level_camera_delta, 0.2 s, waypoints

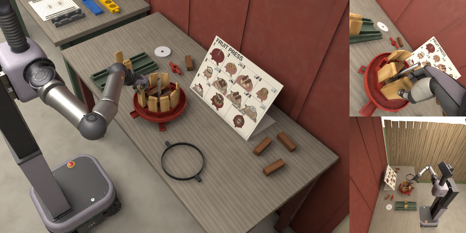R -147 1067 1044, 0 100 0, 80 0 60, 11, tips 13 27 104, 20 51 105, 5 51 106, -8 36 46. Base. Camera 1245, 0 77 64, 100 0 0

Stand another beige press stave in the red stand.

R502501502500499500489t502517494i499492497m500490496r500500500 B500500500
